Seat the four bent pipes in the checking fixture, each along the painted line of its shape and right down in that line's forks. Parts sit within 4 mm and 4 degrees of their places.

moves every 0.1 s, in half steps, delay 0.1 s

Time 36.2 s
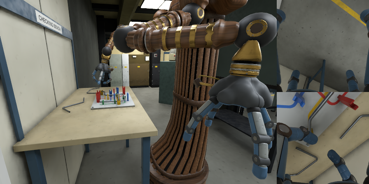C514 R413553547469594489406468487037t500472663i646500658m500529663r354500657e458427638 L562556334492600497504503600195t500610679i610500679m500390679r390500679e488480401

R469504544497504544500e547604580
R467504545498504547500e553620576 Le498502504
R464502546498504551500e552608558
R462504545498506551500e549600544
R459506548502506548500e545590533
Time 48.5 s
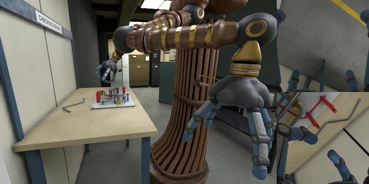C514 R422542519441576474425436484038t500471663i646500657m500529663r354500658e453442630 L562555334492600497504503600195t500610679i610500679m500390679r390500679e488480401

R457504493484498543500e516590519
R453502494492498529500e506550502
R451502493502498512500e491500485
R450502490512498487500
R452498491518498471500
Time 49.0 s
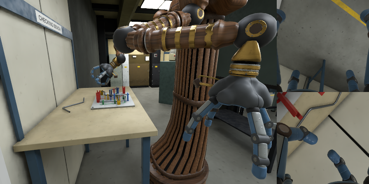C514 R410543517428562470439422486038t500471663i646500657m500529663r354500658e453451631 L562555334492600497504503600195t500610679i610500679m500390679r390500679e488480401

R458496491519498465500e473394439
R464500494517498464500
R466500494516498466500e483430437
R466512494517498464500e485476448
R464524494518498462500e483518456
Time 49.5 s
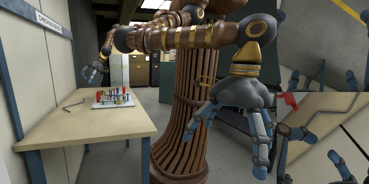C514 R399545515453586481418449473038t500471663i646500657m500529663r354500658e447428616 L562556334492600497504503600195t500610679i610500679m500390679r390500679e488480401

R464534494518498462500e480554453
R464548494516498461500e479582450
R466562494516498461500e480590433
R471574497514496465500e482584417
R480582496511496474500e488584419
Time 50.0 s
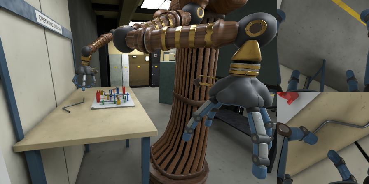C514 R389559513488599496407487466038t500471663i646500657m500529663r354500658e442442603 L562556334492600497504503600195t500610679i610500679m500390679r390500679e488479401

R484578498509500484500e498572432
R495574502505500493500e501560451
R500556504e501544470
R502532505e503526486
R501512503499500502500
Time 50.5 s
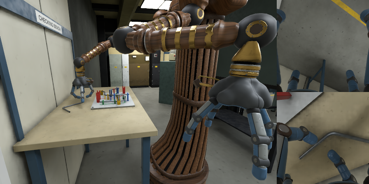C514 R387579513500600501407500465038t500471663i646500657m500529663r354500658e442460588 L562555334492600497504503600195t500610679i610500679m500390679r390500679e488480401

hold
hold
hold
hold
R503510503t500504500m500496500
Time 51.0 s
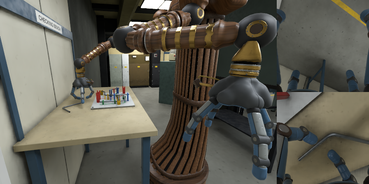C514 R387579513500600500407500464038t500471663i646500657m500529663r354500658e442461588 L562555334492600497504503600195t500610679i610500679m500390679r390500679e488480401

R503522503t500505500m500495500
R503526503t500505500m500495500
R501520503t500504500m500495500
R503514503t500504500m500495500
R503508503t500505500m500495500
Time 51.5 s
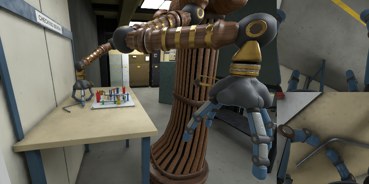C514 R387585513500600500407500464024t500479663i646500657m500522663r354500658e442465587 L562555334492600497504503600195t500610679i610500679m500390679r390500679e488480401

R501502503497502501500t500505500m500495500
Rt500505500m500495500
R501500503500500500500t500504500m500495500
Rt500504500m500495500
Rt500504500m500495500
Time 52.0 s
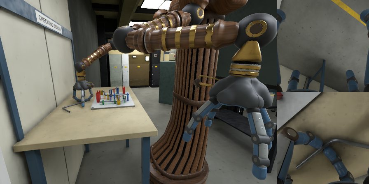C514 R387586513500600500406500465008t500486662i646500657m500514662r354500658e443466587 L562555334492600497504503600195t500610679i610500679m500390679r390500679e488480401

Rt500504501m500496501
Rt500502499i500500501m500497498
Rt500507493i495500504m500487489r503500503
Rt500513487i492500506m500479480r507500506
Rt500514487i492500506m500477479r509500508
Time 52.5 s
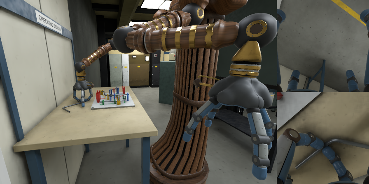C514 R387586513500600500406500465003t500489661i643500660m500511661r355500659e443466587 L562555334492600497504503600195t500610679i610500679m500390679r390500679e488480401

Rt500513489i502500497m500479481r495500495
Ri502500497r495500495
Ri501500498r495500495
Ri498500501r495500495
Ri499500501
Rr495500495
hold
